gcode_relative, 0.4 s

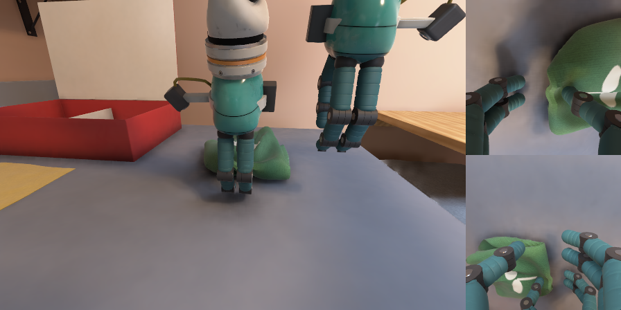R 468 -76 898, 25 0 -97, -97 0 -25, 41, tips 0 -30 146, 12 29 147, -12 29 147. L 468 40 831, 33 0 -94, 94 0 33, 41, tips 0 30 146, 12 -28 146, -12 -29 147. Base. Head 8 22. Camera 190 13 966, 92 13 -37, 14 -99 0

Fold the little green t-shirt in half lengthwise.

T1 G91 G1 X-3.1 Y10.1 Z-1.6 A-0.3 B-1.6 C0.0 S41.5
T2 G91 G1 X-4.0 Y3.3 Z21.7 A0.0 B0.0 C0.0 S42.2
